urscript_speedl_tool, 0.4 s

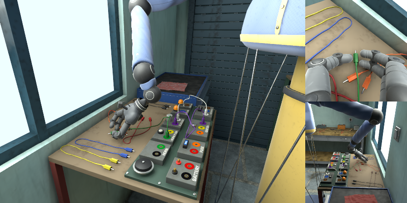R -181 435 743, -69 72 7, -16 -25 96, 18, tips 0 -21 158, 15 19 160, -15 19 160. Base. Camera 453, 0 36 93, 100 -1 0

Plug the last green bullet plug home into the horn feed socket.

speedl(in_tool([-0.011, -0.001, 0.016, 0.00, 0.00, 0.00]), a=5)
rq_move(225)
set_thumb([0.000, 0.000, 0.000])
set_index([0.000, 0.000, 0.000])
set_middle([0.000, 0.000, 0.000])
set_base([0.000, 0.000, 0.000])
